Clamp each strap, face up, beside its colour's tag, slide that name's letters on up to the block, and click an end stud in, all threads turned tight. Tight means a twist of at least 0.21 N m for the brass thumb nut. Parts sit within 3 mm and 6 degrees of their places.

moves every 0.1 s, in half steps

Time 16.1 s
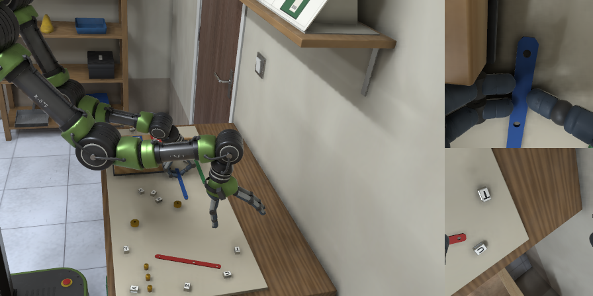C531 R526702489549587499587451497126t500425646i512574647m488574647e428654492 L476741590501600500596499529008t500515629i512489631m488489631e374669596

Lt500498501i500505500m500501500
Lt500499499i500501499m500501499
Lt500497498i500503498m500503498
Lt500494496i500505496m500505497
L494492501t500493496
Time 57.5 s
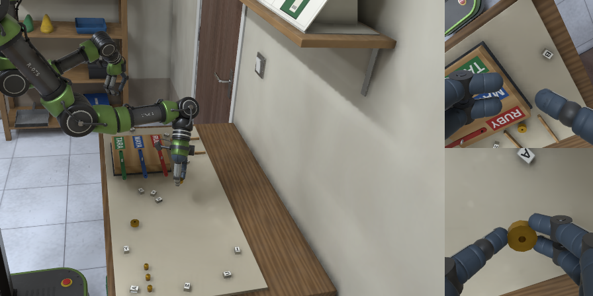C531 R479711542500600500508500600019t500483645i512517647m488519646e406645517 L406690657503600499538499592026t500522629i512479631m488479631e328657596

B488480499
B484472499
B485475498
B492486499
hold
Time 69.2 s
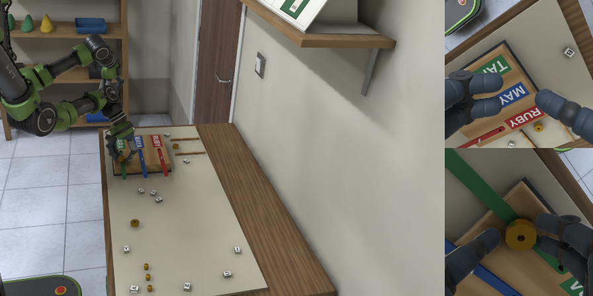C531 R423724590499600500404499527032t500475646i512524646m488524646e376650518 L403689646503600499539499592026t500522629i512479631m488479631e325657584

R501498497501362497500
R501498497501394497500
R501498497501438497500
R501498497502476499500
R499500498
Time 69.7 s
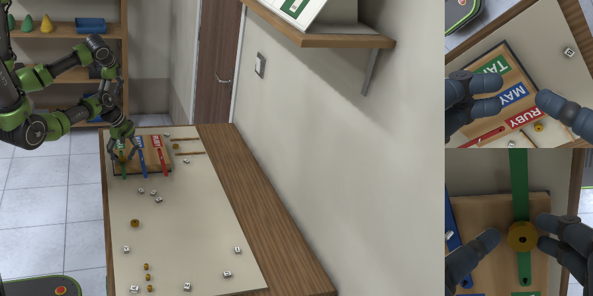C531 R424724590500600500405500470032t500475646i512524646m488524646e372654507 L403689646503600499539499592026t500522629i512479631m488479631e325657584

hold
hold
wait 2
R497500495
hold
hold
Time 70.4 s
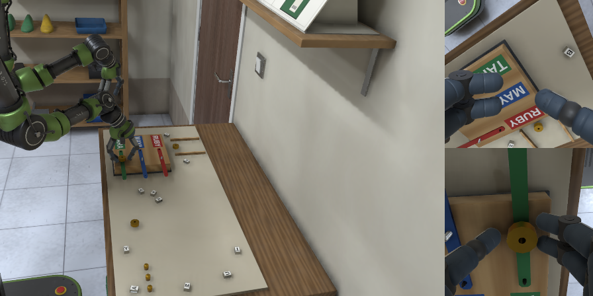C531 R424724590500600500404500470032t500475646i512524646m488524646e372654506 L403689646503600499539499592026t500522629i512479631m488479631e325657584

hold
Rt500506500i500495500m500495500
Rt500512500i500488500m500489500
Rt500506499i500495500m500495500
Rt500502498i500499499m500498499
Rt500505496i500499498m500495497
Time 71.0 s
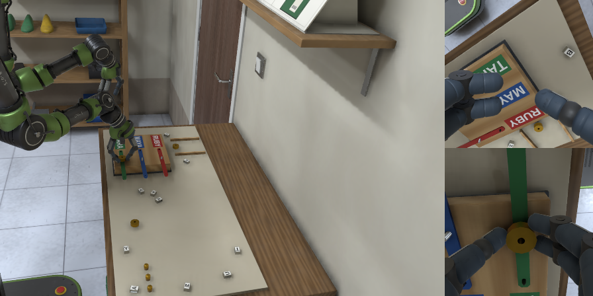C531 R423724590500600500404500470021t500481645i512517646m488520647e372654506 L403689646503600499539499592026t500522629i512479631m488479631e325657584

Rt500510495i500495497m500491496
R499498498500514500500
R498496497500554500500t500509497i500494498m500490497
R496496497500598500500i500495499
R496496497500626500500
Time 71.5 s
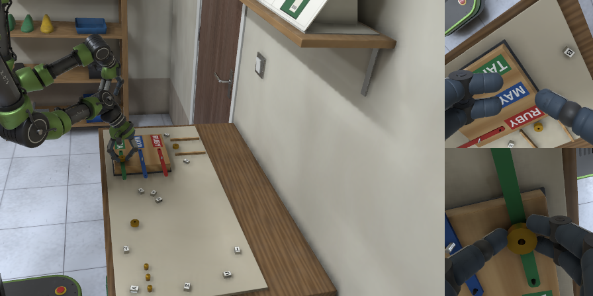C531 R423724589499600500400499495018t500483644i512515645m488520646e373653510 L403689646503600499539499592026t500522629i512479631m488479631e325657584

R496496497500638500500i500496499
R496496497499640498500t500508498
R496496500499642498500t500509497
R497496499499642498500
R498496501498642501500i500495498m500489497
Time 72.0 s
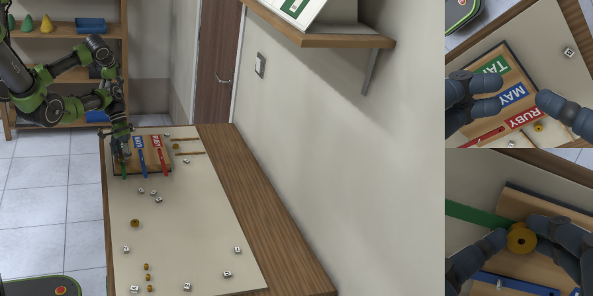C531 R423724589500600501444499583018t500483644i512515645m488520646e380645527 L403689646503600499539499592026t500522629i512479631m488479631e325657584

R498496501498640501500
R498496501499640503500
R498496501501642502500
R501496502501642502500
R501496502501642502500
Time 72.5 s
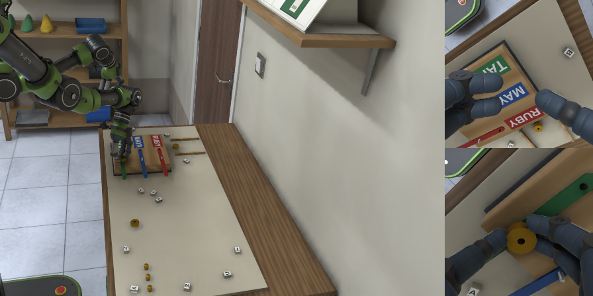C531 R422724590501600500542499591018t500483644i512515645m488519646e390637535 L403690646503600499539499592026t500522629i512479631m488479631e325657584

R503496501501642502500
R503496501501642502500
R503496501501642502500
R502496499503642501500
R503496498503642501500
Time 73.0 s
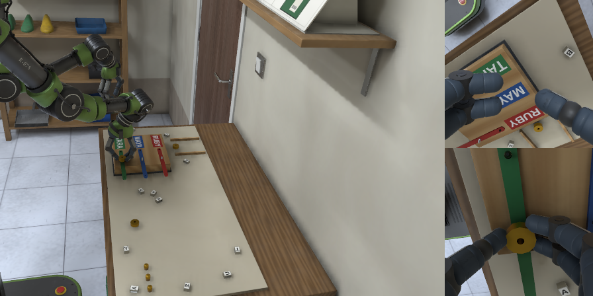C531 R422724591501600499599499511018t500482644i512515645m488519646e392642526 L403690646503600499539500592026t500522629i512479631m488479631e325657584

R503496498503644501500
R503496496503644501500
R503496496504644500500
R503496496504642500500
R502496495503642498500
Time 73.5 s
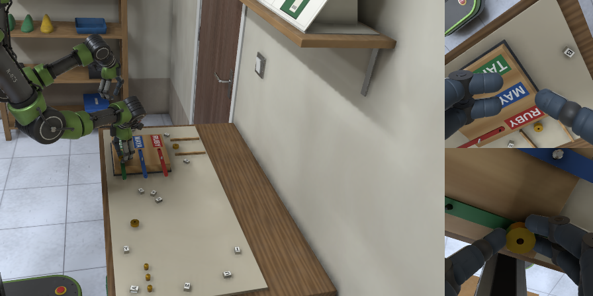C531 R423724591500600498560499420018t500482644i512514644m488518646e382651510 L403690646503600499539500592026t500522629i512479631m488479631e325657584

R502496495503640498500
R500496496503634498500
R500496496505622497500
R499496498505588497500
R499496498505550497500
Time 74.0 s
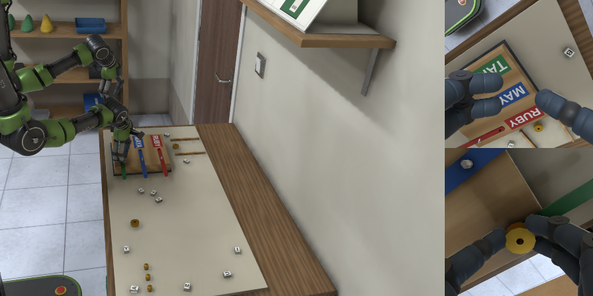C531 R424724590499600499473499404018t500482644i512514644m488518646e373655501 L403690646503600499539499592026t500522629i512479631m488479631e325657584

hold
Rt500507499i500498500m500493498
Rt500506499i500499500
hold
Ri500498499
hold
R499496498
hold
R500496500498500501500
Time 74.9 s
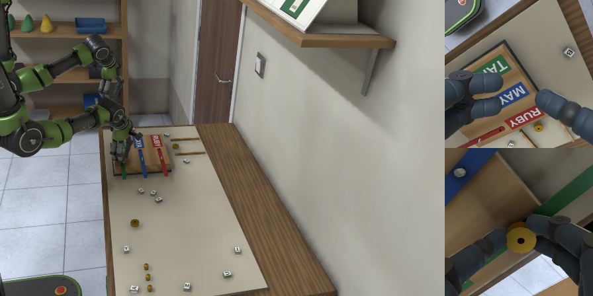C531 R424724590500600501465501406018t500482645i512515645m488519647e373656500 L403689646503600499539499592026t500522629i512479631m488479631e325657584

Rt500507498i500496499m500491497
hold
hold
R499496498502496499500t500504499i500497499m500494498
R497496499502488499500t500501500i500499500m500499500
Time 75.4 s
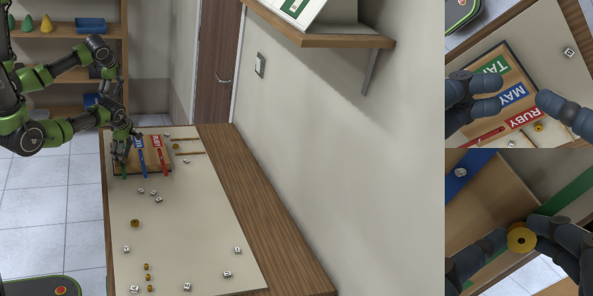C531 R424724590500600500466500406019t500482645i512515645m488520647e373655501 L403689646503600499539499592026t500522629i512479631m488479631e325657584

R497496499500456500500t500499500i500501500m500501500
R498498501499420498500t500497500i500503500m500502500
R498498501500388500500t500496500i500504500m500504500
R497498502500370500500t500496500i500504500
R497498502501362502500
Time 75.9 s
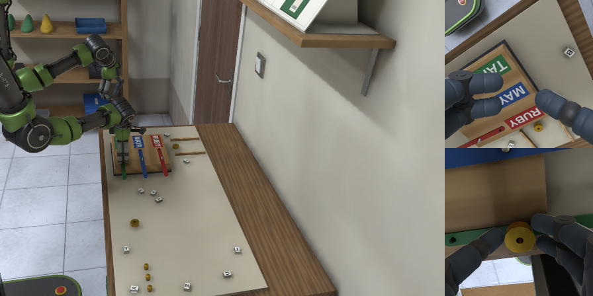C531 R423724591500600499531499405028t500477646i512520646m488524647e377654505 L403689646503600499539499592026t500522629i512479631m488479631e325657584

R497498502503358501500t500498500i500502500
R496498500503358501500i500502501
R495498498501360502500t500499500i500502501
R495496498500360500500t500499500i500502501
R495496498498360501500i500502500m500500499
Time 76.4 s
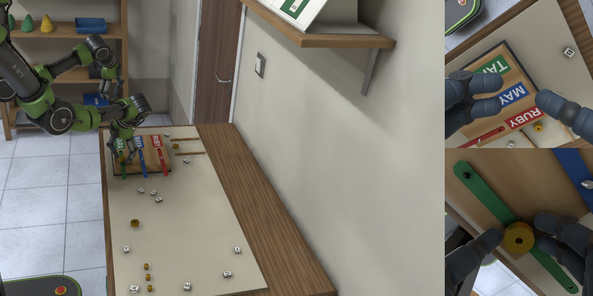C531 R423724591501600501598499478031t500475646i512523647m488524647e389647518 L403690646503600499539499592026t500522629i512479631m488479631e325657584

R494496497498360501500
R495498496498360501500
R494498494498360501500
R496498493498360501500
R496496493498360501500
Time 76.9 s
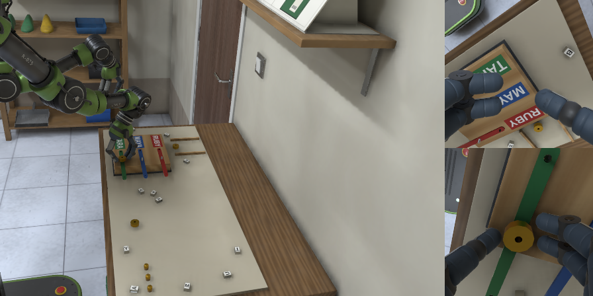C531 R423724590500600501569499572032t500475646i512524646m488524646e393637533 L403690646503600499539499592026t500522629i512479631m488479631e325657584

R497496495498360501500
R497496495500360500500
R499498494499360498500
R499498494499360498500
R501498493499360498500
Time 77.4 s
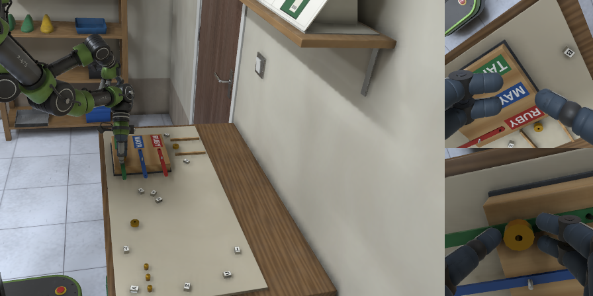C531 R423724590500600501474499596032t500475646i512524646m488524646e385640533 L403689646503600499539499592026t500522629i512479631m488479631e325657584

R502498495499360498500
R502498495499360498500
R502498495499360498500
R502498495499360498500
R503500496501360497500
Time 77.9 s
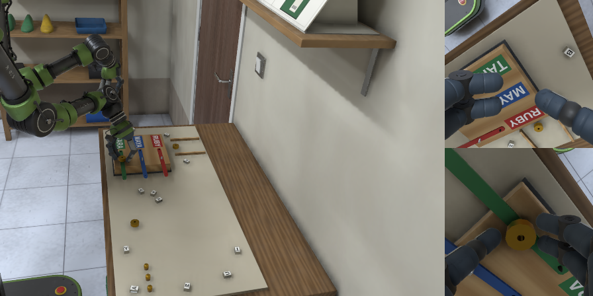C531 R423724590499600500404499527032t500475646i512524646m488524646e376650518 L403689646503600499539499592026t500522629i512479631m488479631e325657584

R502500499501360497500
R502498499501392497500
R502496499501438497500
R501498497502476499500
R499500498
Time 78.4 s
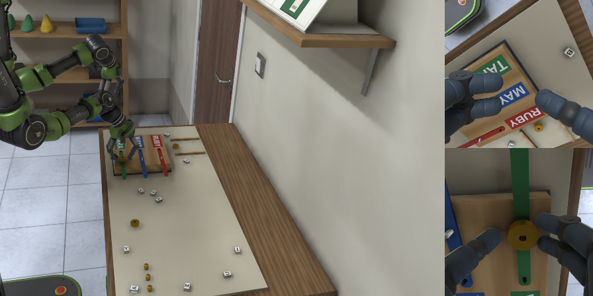C531 R424724590500600500405500469032t500475646i512524646m488524646e372654507 L403689646503600499539499592026t500522629i512479631m488479631e325657584

hold
hold
Rt500506500i500495500m500495500
Rt500512500i500488500m500489500
Rm500489500
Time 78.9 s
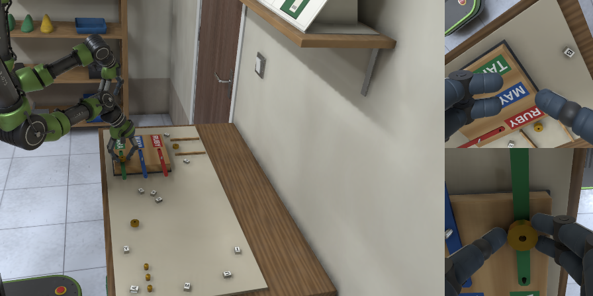C531 R424724590500600500405500469020t500482646i512518647m488521647e372654507 L403689646503600499539499592026t500522629i512479631m488479631e325657584

Rt500500499i500501500m500500499
Rt500503497i500500498m500497498
Rt500508495i500496497m500493497
R499500498500514500500t500509496i500494497m500492497
R495500496500554500500t500510497i500492498m500489497
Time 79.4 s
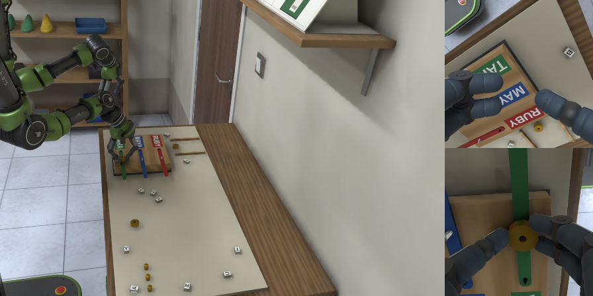C531 R424724590500600500404500473018t500484644i512517645m488520646e372654507 L403690646503600499539499592026t500522629i512479631m488479631e325657585

R494500494500598500500
R495498496500628500500t500509497i500494498
R495498496500638500500t500507497i500497499m500493498
R495500498499640498500t500509497
R495500498499642498500t500510496i500495498m500492497
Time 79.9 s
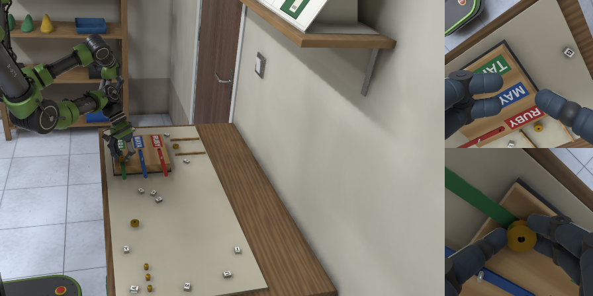C531 R423724590500600501420499561018t500483644i512516645m488519646e377649520 L403690646503600499539499592026t500522629i512479631m488479631e325657584

R496498500500642500500t500511496m500491497
R496498500500642500500
R496498500499640503500
R497498502499640503500
R497498502499640503500
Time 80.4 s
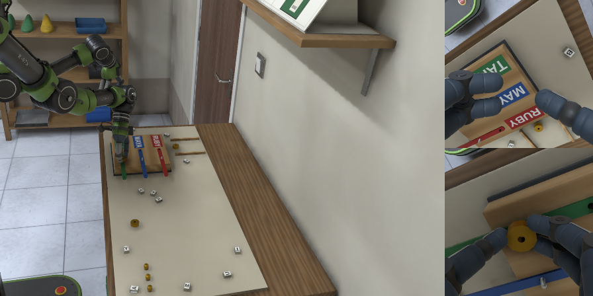C531 R422724590501600500511500599018t500483644i512516645m488519646e387639534 L403690646503600499539499592026t500522629i512479631m488479631e325657584

R497498504501642502500
R499498503501642502500
R499498503501642502500
R502498503503642501500
R502498503503642501500
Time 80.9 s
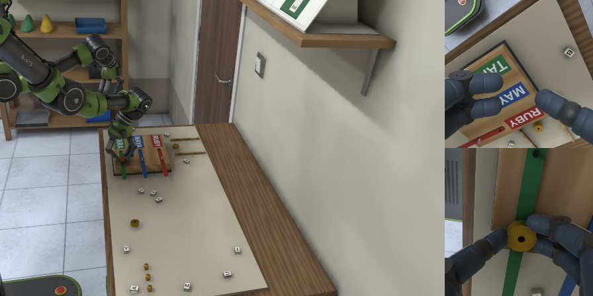C531 R422724590501600499591500541018t500483644i512516645m488519646e393638532 L403689646503600499539499592026t500522629i512479631m488479631e325657584

R502498503503644501500
R504498503503644501500
R503498501504644500500
R504498500504642500500
R504498500504642500500
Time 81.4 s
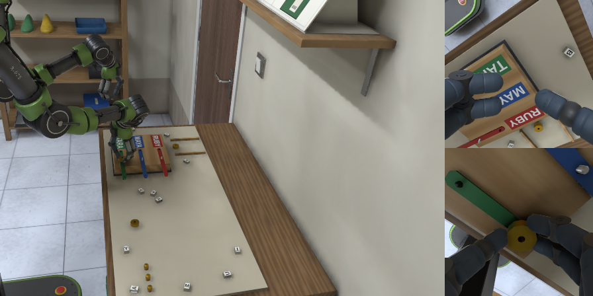C531 R423724591500600499582499443018t500483644i512516645m488519646e387648516 L403689646503600499539499592026t500522629i512479631m488479631e325657584

R503498498503642498500
R505498497503644498500
R504498495503640498500
R504498495503634498500
R503498496503624496500
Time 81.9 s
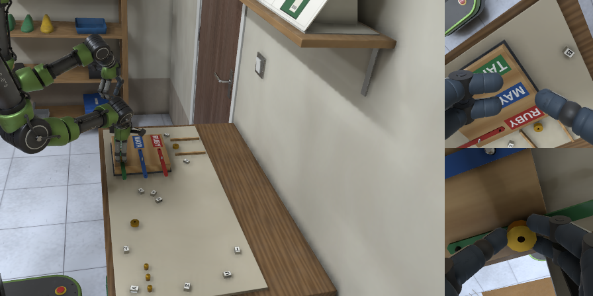C531 R423724591499600498495498400018t500483644i512516645m488519646e376654504 L403690646503600499538499592026t500522629i512479631m488479631e325657584

R501498497504590495500
R501498497504550495500
hold
Rt500509497m500492498
Rt500508498i500497499m500493498
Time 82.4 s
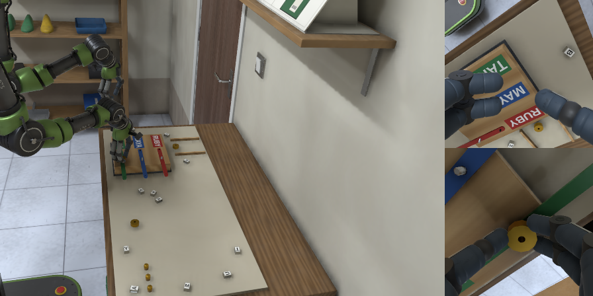C531 R424724591500600500465500406018t500483644i512516645m488519646e373655501 L403689646503600499539499592026t500522629i512479631m488479631e325657584

Rt500509497i500496499m500492497
Rt500505498i500497499m500495498
R501498497500496500500t500501500i500499500m500499500
R501498497500480500500t500499500i500501500m500501500
R501498497500444500500t500497500i500502500m500502500
R499498498500412500500t500496500i500504500m500503500
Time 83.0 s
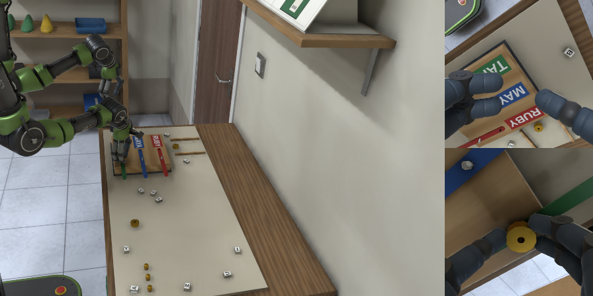C531 R424724590500600499482499402022t500480645i512518646m488521646e373655501 L403689646503600499539499592026t500522629i512479631m488479631e325657584

R498498501500384500500
R497498502500370500500m500501500
R497498502503362501500
R497498502503358501500t500500499
R497496502501358502500t500499500i500501500
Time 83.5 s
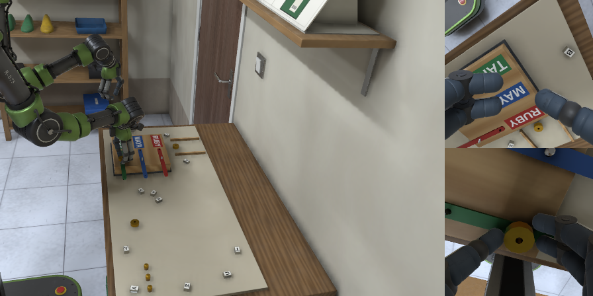C531 R423725591501600500570499429027t500478644i512521646m488523646e382652510 L403689646503600499539499592026t500522629i512479631m488479631e325657584

R496496500501358502500t500498500i500502500m500501500
R495496498498360501500
R494498497498360501500
R494498497498358501500t500499501i500502501
R495496496498358501500
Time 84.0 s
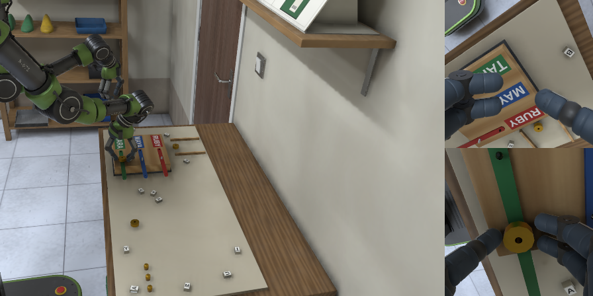C531 R423725591501600500597499524031t500476645i512523646m488524646e392642526 L403690646503600499539499592026t500522629i512479631m488479631e325657584

R495496496498358501500
R497496495498360501500
R496498493498360501500
R496498493498360501500
R498498492500360500500
